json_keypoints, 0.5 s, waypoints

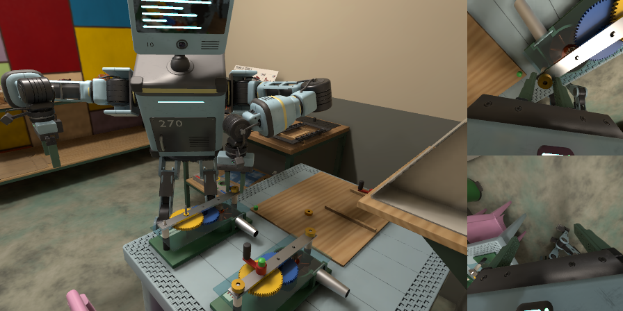R 393 -388 931, 1 0 -100, -81 -58 -1, 110. L 449 183 835, 0 0 -100, -21 -98 0, 34. Base. Camera 1263 96 1308, -91 9 -40, 9 100 2
{"right": {"points": [392.4, -388.3, 1051.2, 446.3, -350.7, 931.6, 340.6, -426.3, 930.8]}, "left": {"points": [449.6, 183.5, 955.2, 443.7, 156.6, 835.3, 455.2, 209.6, 835.1]}, "base": [0.0, 0.0, 0.000]}

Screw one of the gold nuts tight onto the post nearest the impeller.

{"right": {"points": [392.4, -388.3, 1051.5, 446.3, -350.7, 931.9, 340.6, -426.3, 931.1]}, "left": {"points": [449.9, 183.4, 955.0, 471.8, 167.3, 835.1, 427.2, 198.2, 835.0]}, "base": [-0.1, 0.1, 0.000]}
